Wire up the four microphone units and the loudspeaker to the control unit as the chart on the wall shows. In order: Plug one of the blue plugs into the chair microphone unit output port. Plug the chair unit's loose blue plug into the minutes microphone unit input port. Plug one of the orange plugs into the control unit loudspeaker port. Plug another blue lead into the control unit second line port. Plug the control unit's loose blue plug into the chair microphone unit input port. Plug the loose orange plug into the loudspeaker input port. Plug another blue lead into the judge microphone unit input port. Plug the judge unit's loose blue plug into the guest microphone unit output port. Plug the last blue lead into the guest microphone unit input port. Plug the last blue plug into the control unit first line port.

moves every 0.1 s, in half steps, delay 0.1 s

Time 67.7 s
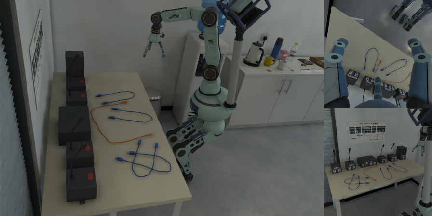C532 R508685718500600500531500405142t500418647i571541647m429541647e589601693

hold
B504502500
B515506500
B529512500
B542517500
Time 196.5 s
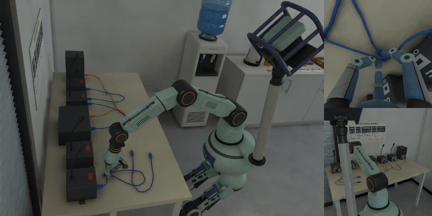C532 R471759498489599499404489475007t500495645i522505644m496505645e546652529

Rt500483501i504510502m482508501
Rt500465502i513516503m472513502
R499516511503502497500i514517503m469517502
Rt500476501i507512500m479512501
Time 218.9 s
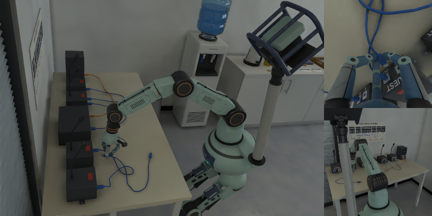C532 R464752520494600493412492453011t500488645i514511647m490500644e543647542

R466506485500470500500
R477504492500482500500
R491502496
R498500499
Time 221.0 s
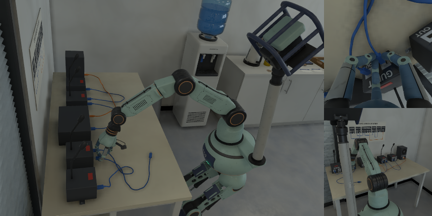C532 R455753516468593482431464437011t500486646i514510647m492496643e545644543

Ri479488487m513501493
Rm511502495
Rm513501493
Rt500515492i475486484m516499491
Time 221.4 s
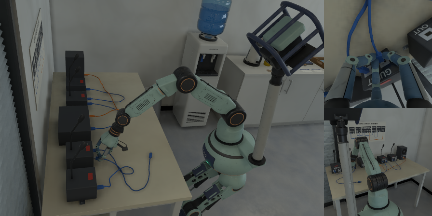C532 R455752515461590480434457438010t500487645i515510648m493495642e546642544

R492498500t500516491i474485482m517498490
Rt500517491i473485482
R490496501m518498490
R487496500
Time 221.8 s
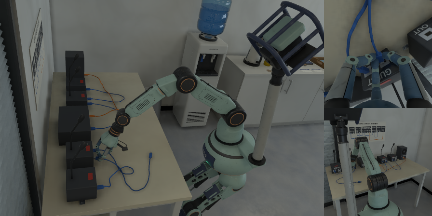C532 R455752515461590480434457438010t500487645i515510647m494495642e546642544

R484496501
R482496501
R485496500i471488482
Ri474485482
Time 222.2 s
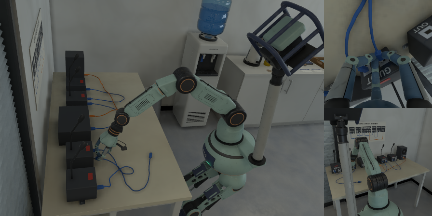C532 R453751515461590480434457438010t500487646i514510647m494495642e546643544

Ri476484483
R492502502501502502500i477483484m518499489
hold
hold
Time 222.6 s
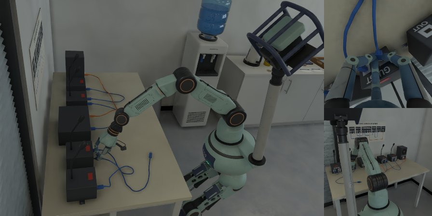C532 R453751515461590480434457438009t500487646i512511646m494494642e546643544

R492500502
hold
hold
R499500502504500486500
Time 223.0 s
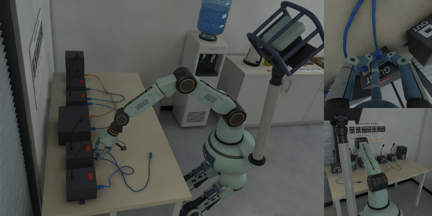C532 R453751515460590480434457438009t500487646i512511646m494494642e546643543

R506502505509500472500
R510504505511502466500
R514500504511502466500
R516500504511500466500
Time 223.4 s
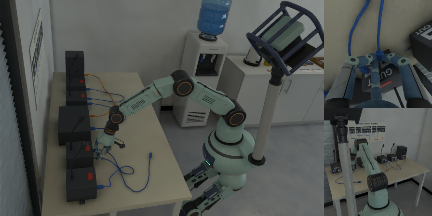C532 R454752516473595483429469437009t500488646i511513646m493495642e543648543

R513500502509498468500i479481485
R509500502505500480500i480480485
hold
hold
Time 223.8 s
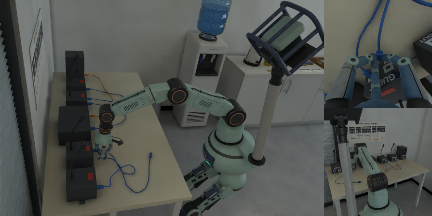C532 R458752517498600490424492436009t500488646i510513646m493495642e539658542

hold
hold
R508506493508498506500m519500488
R517510487517498514500i481479484
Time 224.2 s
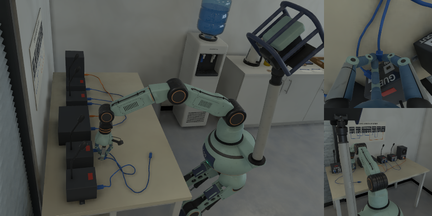C532 R458752517498600490424492436009t500488646i511513646m493495642e539658542

R522510483518498518500
R523512485518498518500i481479485
R521512488518498518500
R521512486518496518500m520500489
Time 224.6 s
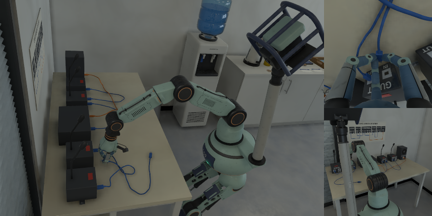C532 R462754514486599503426492433009t500488645i511512646m493495642e543651537

R512514490
R503518497503500503500
R500516500i481478485
R500508500t500512493i483486489m513496492
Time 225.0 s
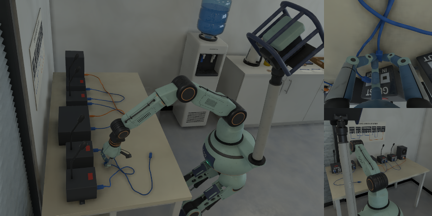C532 R465758512478597510428491431009t500488645i511512646m493495642e546648533

R500504500t500504498i495494497m505500498
R500502500t500499500i501500500m499501500
Rt500497500i503501500m497502500
Rt500496500i504502500m496503501
